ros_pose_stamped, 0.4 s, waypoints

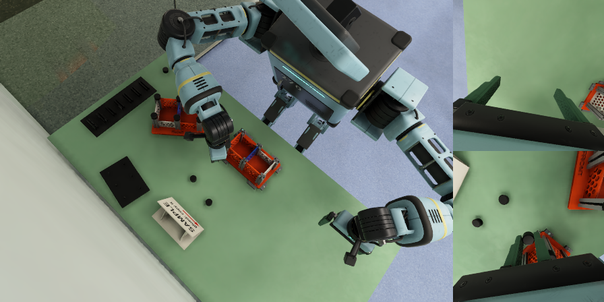R 487 -76 92, 0 0 -100, -60 -80 0, 23. L 439 385 152, 0 0 -100, 0 -100 0, 110. Base. Camera 799 163 1028, -34 -21 -91, -67 74 8
right_pose: {position: {x: 0.4866, y: -0.0755, z: 0.0917}, orientation: {x: 0.949, y: -0.317, z: -0.001, w: 0.000}}
right_gripper: {position: 0.0231}
left_pose: {position: {x: 0.4388, y: 0.3847, z: 0.1517}, orientation: {x: 1.000, y: 0.000, z: 0.000, w: 0.000}}
left_gripper: {position: 0.1100}
base: {forward: 0.0000, left: 0.0000, turn_left: 0.000}

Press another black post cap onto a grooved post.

right_pose: {position: {x: 0.4405, y: -0.0126, z: 0.1143}, orientation: {x: 0.926, y: -0.378, z: 0.000, w: 0.001}}
right_gripper: {position: 0.0001}
left_pose: {position: {x: 0.4387, y: 0.3851, z: 0.1519}, orientation: {x: 1.000, y: 0.001, z: 0.000, w: 0.001}}
